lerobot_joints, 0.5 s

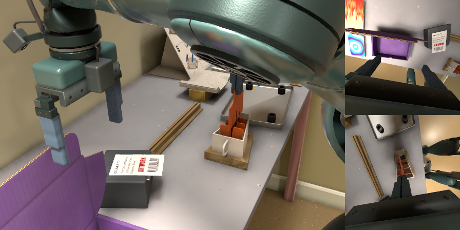R joints 105 34 -97 120 -79 89 -5, 357 -107 186, 1 -8 -100, -100 0 -1, 1. L joints -28 129 33 101 123 -83 29, 429 331 288, 0 0 -100, 0 -100 0, 110. Torso joints 373. Base. Camera 110 656 555, 43 -76 -48, -88 -47 -4
{"right_j1.pos": 105.2, "right_j2.pos": 34.3, "right_j3.pos": -97.2, "right_j4.pos": 120.3, "right_j5.pos": -79.3, "right_j6.pos": 89.3, "right_j7.pos": -5.4, "right_grip.pos": 1, "left_j1.pos": -27.8, "left_j2.pos": 129.1, "left_j3.pos": 33.1, "left_j4.pos": 100.9, "left_j5.pos": 123.3, "left_j6.pos": -83.1, "left_j7.pos": 29.2, "left_grip.pos": 100, "t1.pos": 373.1, "forward.pos": 0.0, "left.pos": 0.0, "turn_left.pos": 0.0}

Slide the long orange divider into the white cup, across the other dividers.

{"right_j1.pos": 103.8, "right_j2.pos": 33.8, "right_j3.pos": -98.1, "right_j4.pos": 120.4, "right_j5.pos": -81.1, "right_j6.pos": 88.2, "right_j7.pos": -4.8, "right_grip.pos": 0, "left_j1.pos": -27.7, "left_j2.pos": 129.1, "left_j3.pos": 33.1, "left_j4.pos": 100.9, "left_j5.pos": 123.3, "left_j6.pos": -83.1, "left_j7.pos": 29.2, "left_grip.pos": 100, "t1.pos": 373.1, "forward.pos": -0.2, "left.pos": -0.3, "turn_left.pos": 0.0}
